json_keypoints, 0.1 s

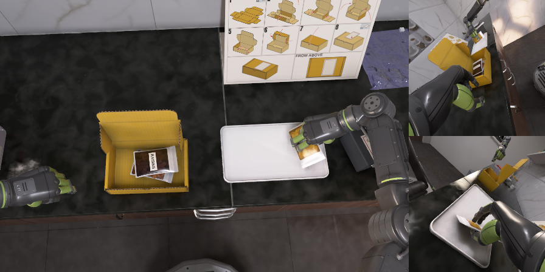R 527 -349 881, -1 17 -99, -8 98 17, 16, tips 15 34 122, 23 64 124, 6 68 124, -10 43 56, -22 42 51. L 439 300 968, 7 -20 -98, -26 94 -21, 18, tips 15 -24 124, 15 -69 125, 7 -44 74, -10 -40 67, -22 -39 59. Base. Camera 253 -22 1842, 33 -4 -94, -11 -99 1
{"right": {"points": [528.4, -369.2, 999.7, 528.6, -367.1, 878.4, 525.7, -331.4, 884.4], "thumb": [15.2, 34.3, 122.1], "index": [23.1, 63.5, 124.4], "middle": [5.9, 67.9, 123.5], "ring": [-9.7, 43.3, 56.0], "little": [-22.1, 41.7, 50.9]}, "left": {"points": [431.3, 324.3, 1084.8, 434.3, 317.6, 963.5, 444.3, 282.2, 971.6], "thumb": [15.1, -23.8, 124.2], "index": [15.0, -69.2, 125.1], "middle": [6.5, -43.6, 74.4], "ring": [-9.7, -40.3, 66.5], "little": [-21.7, -39.2, 59.1]}, "base": [0.0, 0.0, 0.000]}

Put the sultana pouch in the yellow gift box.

{"right": {"points": [527.7, -369.1, 1001.6, 527.3, -359.0, 881.5, 525.6, -338.9, 885.0], "thumb": [15.2, 39.3, 121.1], "index": [23.1, 57.5, 123.4], "middle": [6.0, 64.9, 123.5], "ring": [-9.8, 43.5, 55.8], "little": [-21.8, 41.7, 50.8]}, "left": {"points": [431.0, 324.5, 1084.9, 433.9, 317.9, 963.6, 444.0, 282.0, 971.8], "thumb": [14.8, -23.5, 124.7], "index": [14.8, -69.5, 125.1], "middle": [6.4, -43.7, 74.0], "ring": [-9.6, -40.4, 66.2], "little": [-21.5, -39.2, 59.1]}}
